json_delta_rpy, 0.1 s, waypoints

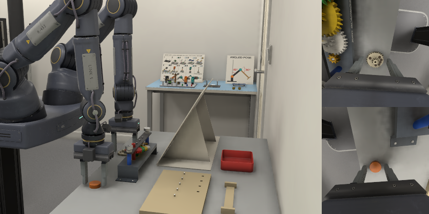R 348 -212 800, 0 0 -100, 100 1 0, 51. L 338 97 800, 0 0 -100, -100 -1 0, 68. Base. Camera 790 -1205 1257, -23 95 -21, 97 23 1

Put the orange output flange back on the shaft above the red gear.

{"right": {"position": {"x": -0.4, "y": 0.5, "z": -6.1}, "rotation": {"roll": 0.0, "pitch": -0.1, "yaw": 0.0}}, "left": {"position": {"x": 0.1, "y": -0.2, "z": -5.6}, "rotation": {"roll": -0.1, "pitch": -0.1, "yaw": -0.5}}, "base": {"forward": -0.3, "left": -0.2, "turn_left": 0.0}}
